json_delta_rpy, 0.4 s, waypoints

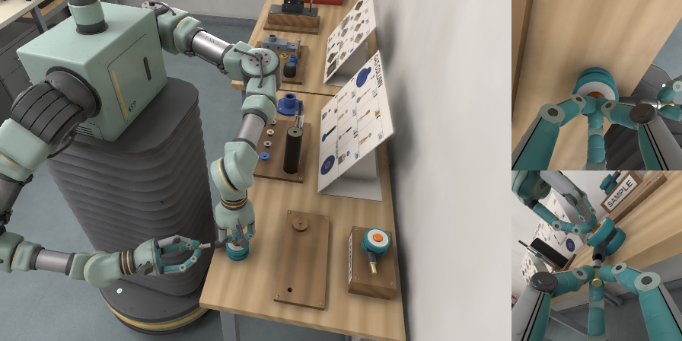R 310 -207 23, 84 54 0, 12 -17 -98, 5, tips 0 -11 146, 10 6 145, -9 5 145. L 411 -170 63, 1 -1 -100, -47 -88 0, 0, tips 0 5 145, 5 -4 145, -4 -4 145. Base. Camera 606 -632 836, -21 66 -72, 95 31 1

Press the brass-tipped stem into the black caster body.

{"right": {"position": {"x": 10.3, "y": 5.0, "z": -0.7}, "rotation": {"roll": 0.2, "pitch": 0.1, "yaw": -0.3}, "grip": 0.00, "thumb": {"thumb_x": 0.0, "thumb_y": 13.0, "thumb_z": -7.0}, "index": {"index_x": -16.8, "index_y": -10.0, "index_z": -10.8}, "middle": {"middle_x": 16.9, "middle_y": -9.0, "middle_z": -11.0}}, "left": {"position": {"x": -0.6, "y": 1.3, "z": -17.0}, "rotation": {"roll": 0.4, "pitch": 0.3, "yaw": -0.1}, "grip": 0.33, "thumb": {"thumb_x": 0.0, "thumb_y": -28.4, "thumb_z": -21.6}, "index": {"index_x": -35.0, "index_y": 21.1, "index_z": -35.1}, "middle": {"middle_x": 36.0, "middle_y": 21.9, "middle_z": -36.0}}, "base": {"forward": -0.2, "left": -0.2, "turn_left": 0.0}}
